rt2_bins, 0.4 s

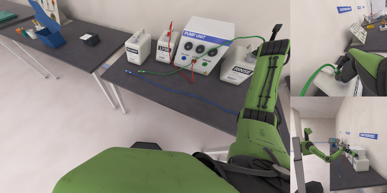R 655 -582 228, 82 -10 -57, -15 -99 -3, 4, tips 11 33 124, 16 59 125, 6 45 62, -10 43 56. Base. Head 4 58. Camera 118 7 549, 53 4 -85, 7 -100 0

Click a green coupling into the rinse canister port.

0 128 128 127 128 128 128 255 128 129 127 128 126 127 128 128 128 128 128 128 128 128 128 128 128
